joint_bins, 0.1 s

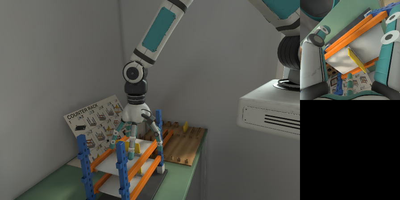R joints -37 35 111 2 32 14, 465 308 1044, 2 4 -100, 93 35 3, 157, tips 0 -84 147, 113 -37 129, 52 71 147, -52 71 147, -109 -36 133. Torso joints 875. Base. Camera -13 699 1368, 69 -67 -26, -71 -71 -5

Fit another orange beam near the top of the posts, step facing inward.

128 120 129 128 135 128 226 128 129 128 128 128 128 126 126 128 130 126 128 128 128 128 128 128 128 128
